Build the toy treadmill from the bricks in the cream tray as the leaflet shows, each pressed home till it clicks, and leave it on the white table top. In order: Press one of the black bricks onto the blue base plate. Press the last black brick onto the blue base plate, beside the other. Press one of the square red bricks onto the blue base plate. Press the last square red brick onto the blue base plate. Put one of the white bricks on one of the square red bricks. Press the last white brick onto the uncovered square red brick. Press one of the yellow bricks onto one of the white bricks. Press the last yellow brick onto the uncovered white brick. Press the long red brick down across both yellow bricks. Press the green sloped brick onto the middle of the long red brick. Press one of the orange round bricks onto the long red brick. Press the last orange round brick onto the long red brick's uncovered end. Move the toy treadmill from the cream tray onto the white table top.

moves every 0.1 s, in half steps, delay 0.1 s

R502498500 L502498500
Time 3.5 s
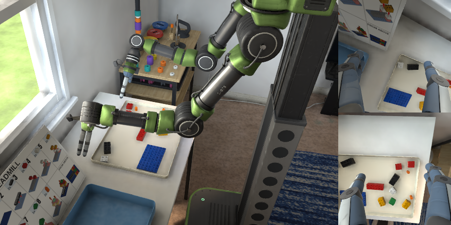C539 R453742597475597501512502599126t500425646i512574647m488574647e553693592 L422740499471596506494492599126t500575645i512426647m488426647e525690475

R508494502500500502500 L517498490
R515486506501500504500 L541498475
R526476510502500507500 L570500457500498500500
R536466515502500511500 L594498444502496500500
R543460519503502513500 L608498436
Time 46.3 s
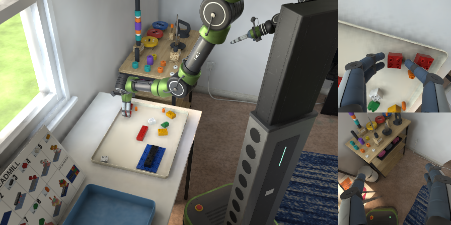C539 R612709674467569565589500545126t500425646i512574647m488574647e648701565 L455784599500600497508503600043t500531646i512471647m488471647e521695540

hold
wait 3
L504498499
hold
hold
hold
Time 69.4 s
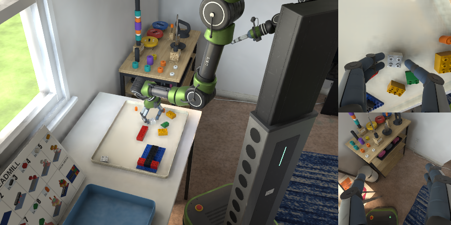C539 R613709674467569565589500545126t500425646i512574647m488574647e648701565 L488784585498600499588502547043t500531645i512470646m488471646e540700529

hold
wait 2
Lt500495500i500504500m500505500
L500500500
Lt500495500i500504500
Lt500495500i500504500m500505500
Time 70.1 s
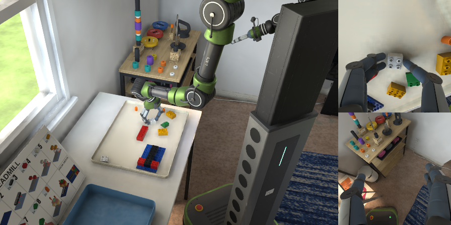C539 R613709674467569565589500545126t500425646i512574647m488574647e648701565 L488785585498600499588502547035t500526645i512474646m488475646e540700530

Lt500495500i500504500m500505500
Lt500495500i500504500m500505500
Lt500501500i500504500m500499500
Lt500495499m500504499
Lt500485494i500510497m500512496
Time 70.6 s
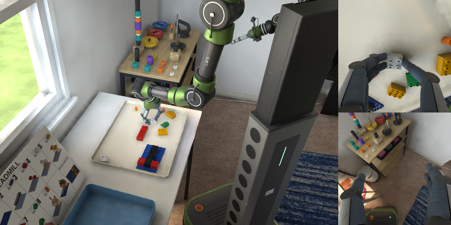C539 R613709674467569565589500545126t500425646i512574647m488574647e648701565 L488785585498600499588502547029t500524646i512477647m488477647e540700530

Lt500474489i500517494m500519493
Lt500473487i500520492m500521492
Li500521492m500522492
Lt500475489
Lt500476489
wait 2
L502490499
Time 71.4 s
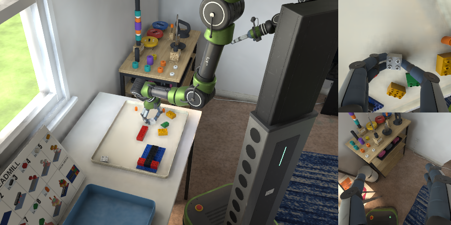C539 R613709674467569565589500545126t500425646i512574647m488574647e648701565 L488785585498600499588502547025t500520644i512478646m488478646e540700530

L502472499
L502450499
L500428498
L501432496
L500456498
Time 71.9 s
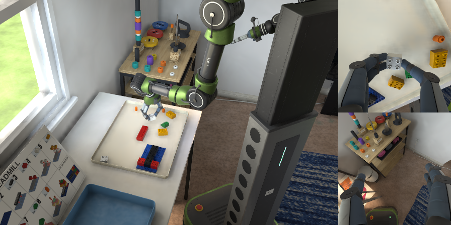C539 R613709674467569565589500545126t500425646i512574647m488574647e648701565 L488774585498600499588502547025t500520644i512478646m488478646e542701528

hold
hold
hold
hold
B502497500
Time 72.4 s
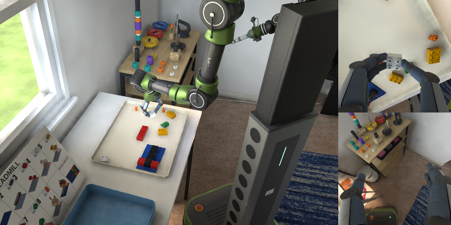C539 R612709674467569565589500545126t500425646i512574647m488574647e648701565 L488772585498600499588502547025t500520644i512478646m488478646e543701528

B506487500
B512473500
L507498504 B518460500
B522452500
B524448500
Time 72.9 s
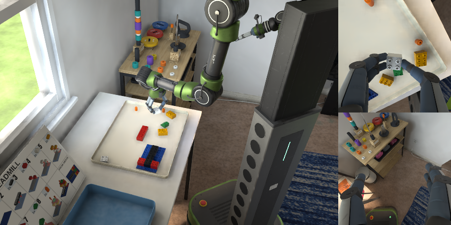C539 R623709687468569565589500545126t500425646i512574647m488574647e659701579 L498772597498600499588502547025t500520644i512478646m488478646e554701541

B523449500
B520455500
B516466500
Lt500477490i500522491m500523491 B510479500
hold
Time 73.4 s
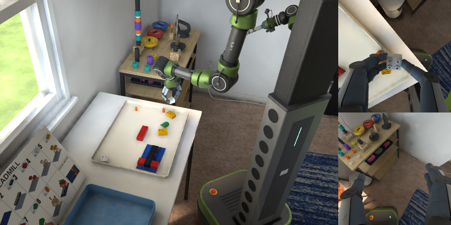C539 R639710707467569564589500545126t500425646i512574647m488574647e674701596 L514772617497600499588503547025t500520644i512478646m488478646e569701559

hold
hold
hold
hold
hold
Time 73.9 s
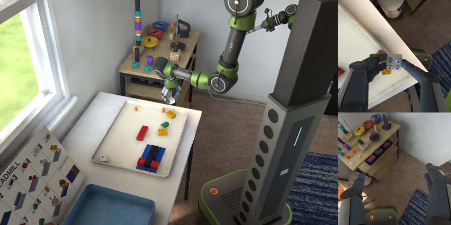C539 R638709705468569565589500545126t500425646i512574647m488574647e674701596 L513772615498600499588502547025t500520644i512478646m488478646e568701559

hold
hold
hold
hold
hold
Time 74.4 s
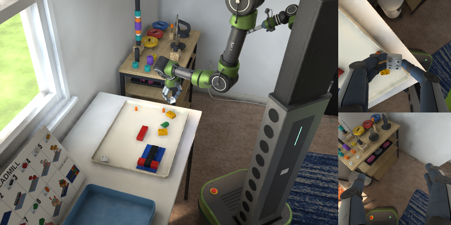C539 R638709706467569565589500545126t500425646i512574647m488574647e674701597 L514772616498600499588502547025t500520644i512478646m488478646e569701559

hold
L501498496
L498498481500494500500
L495498460500486500500
L489498427500470500500
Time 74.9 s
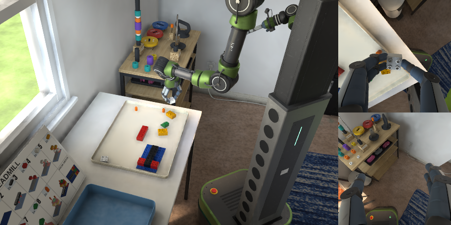C539 R638710706467569565589500545126t500425646i512574647m488574647e674701597 L513772614498600499587502549025t500520644i512478646m488478646e570701558

L485498400500456500500
L481498384502442500500
L480498378502434500500
L481498382500428500500
L482498387500426500500
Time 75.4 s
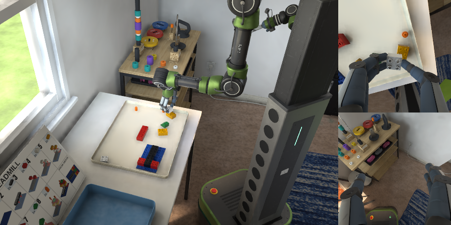C539 R638709706467569565589500545126t500425646i512574647m488574647e674701597 L509772590499600500559501581025t500520644i512478646m488478646e581701553

L483498393498426500500
L484498395498426500500
L483498399498426500500
L483498399500424500500
L483498401498424500500
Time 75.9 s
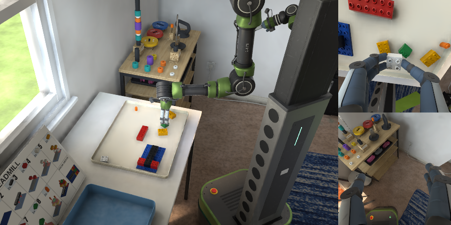C539 R638709706467569565589500545126t500425646i512574647m488574647e674701597 L505772567500600500506500600025t500520644i512478646m488478646e588700555

L482498403498426500500
L484498404498426500500
L483498401498426500500
L483498399498426500500
L482498397498426500500
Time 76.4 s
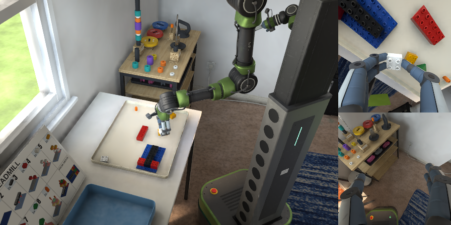C539 R638709706467569565589500545126t500425646i512574647m488574647e674701597 L501771546502600500451501587025t500520644i512478646m488478646e589700559

L481498392496426499500t500477491
L480498386496426499500
L480500378496426499500
L479500375496430501500
L481506384496442501500
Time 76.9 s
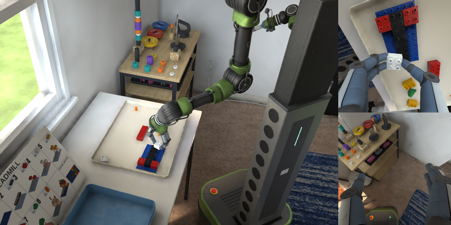C539 R638709706467569565589500545126t500425646i512574647m488574647e674701597 L497771521503600500412503548025t500521645i512478646m488479646e582701559

L483510401498456501500
L489518434498472500500
L494522464498484500500
L499518485498492500500
hold
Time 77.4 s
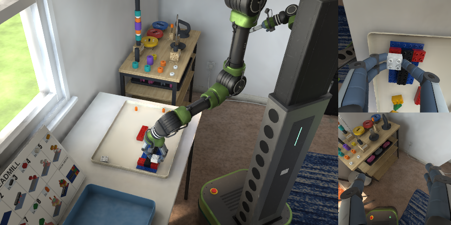C539 R638709705467569565589500545126t500425646i512574647m488574647e674701597 L494775507503600499404503527025t500521645i512478646m488479646e576701555

hold
hold
hold
L499502498499502498500
L499506496499504498500
L499508496499504498500
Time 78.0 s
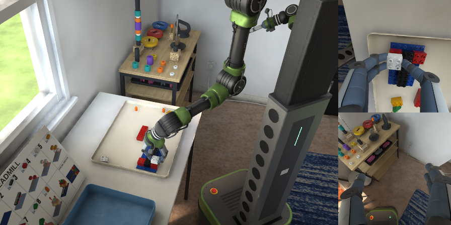C539 R638709706467569565589500545126t500425646i512574647m488574647e674701597 L494776507504600498404504527025t500521645i512478646m488479646e575701555

L499508498
L500508498
L500508500
L502510499
L502512499
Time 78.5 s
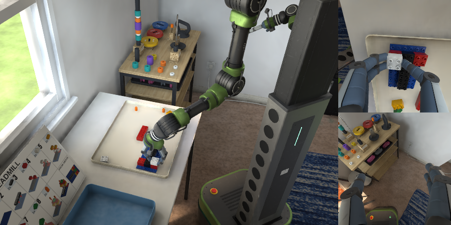C539 R638709706467569565589500545126t500425646i512574647m488574647e674701597 L494778506504600498404505529025t500521645i512478646m488479646e575701554

L502516499
L502522500
L502524500
L502526500500500498500t500474488i500520493m500521492
hold
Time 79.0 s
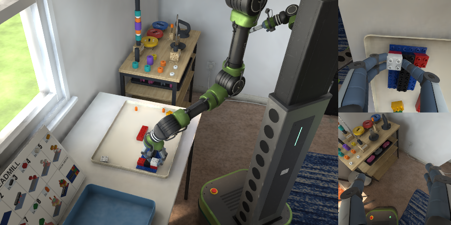C539 R639710706467569565589500545126t500425646i512574647m488574647e674701597 L494779506503600498404504529025t500520644i512478646m488478646e574701554

hold
L504514499
L504506499
hold
L504506499
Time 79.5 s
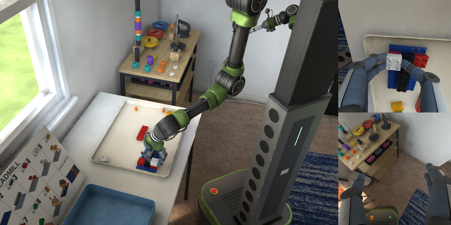C539 R639710706467569565589500545126t500425646i512574647m488574647e674701597 L494779506504600498404505529025t500520643i512477646m488478646e574701554

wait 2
Lt500487496i500511497m500512497
Lt500499500i500501500m500501500
Lt500501500i500499500m500499500
Lt500503500i500497500m500497500
Lt500503500i500497500m500497500
hold
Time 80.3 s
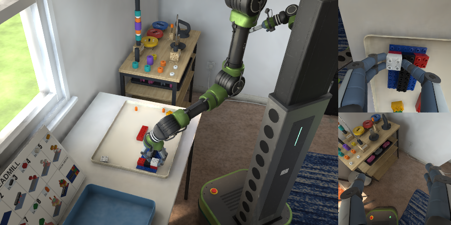C539 R638709706467569565589500545126t500425646i512574647m488574647e674701597 L494779506504600498404505529031t500522643i512474646m488474646e574701554

Li500499500m500499500
Lt500503501
L502494500
L502478500t500503501
L481464502500498500500t500503501
L447462506500494500500
L411470511500490500500t500503501m500499500
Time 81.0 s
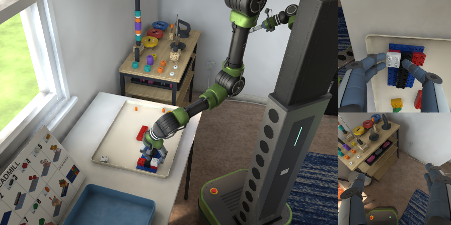C539 R638709706467569565589500545126t500425646i512574647m488574647e674701597 L491774507504600498404505527035t500526644i512473646m488473646e573701553

L385482515500486500500i500499500
L373492516501484502500t500502501
L369496516501480502500
L369498516501480504500
L369498516501480504500t500501500
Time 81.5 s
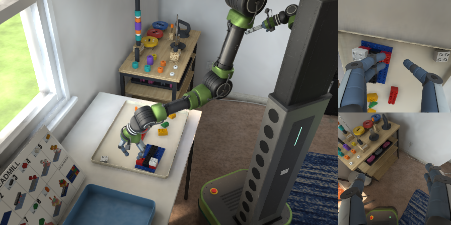C539 R638709706467569565589500545126t500425646i512574647m488574647e674701597 L463773510504600499401505515038t500528645i512473646m488473646e555698545

L373500516501482504500
L376506517501482502500
L393514515501486502500
L421524510500490502500
L453526505500494502500
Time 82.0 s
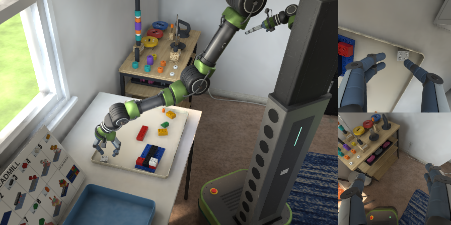C539 R638709706467569565589500545126t500425646i512574647m488574647e674701597 L438775514503600500400503503039t500529645i512473646m488473646e530688539

hold
hold
hold
hold
hold
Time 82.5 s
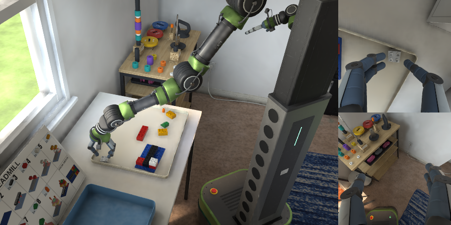C539 R638709706467569565589500545126t500425646i512574647m488574647e674701597 L435777514503600500400503502039t500529645i512473646m488473646e526686538

hold
hold
hold
L504496499
hold
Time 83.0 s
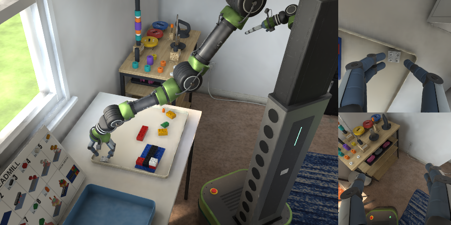C539 R638709706467569565589500545126t500425646i512574647m488574647e674701597 L435777514503600500400503502039t500529645i512473646m488473646e527686538

hold
hold
L504512499t500502500i500498500m500498500
L504524501
L504532501m500498500
L504530501
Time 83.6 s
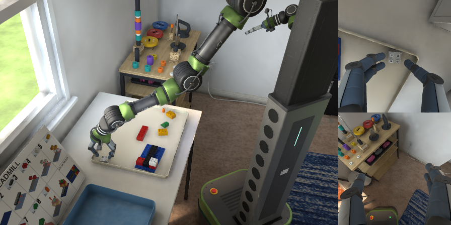C539 R638709706467569565589500545126t500425646i512574647m488574647e674701597 L436780514503600500400503502042t500530645i512471646m488471646e525685538

L502522499
L504518499
hold
hold
hold
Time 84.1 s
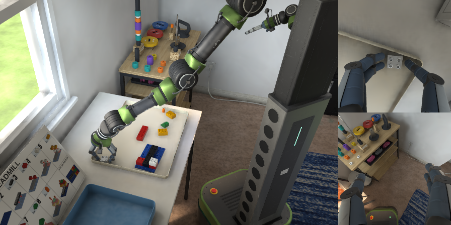C539 R638709706467569565589500545126t500425646i512574647m488574647e674701597 L436785514503600500400503502043t500531645i512471646m488471646e522682537

hold
Lt500495500i500504500m500505500
hold
L502500499i500504500
Lt500495500i500504500m500505500
Lt500496500i500504500m500504500
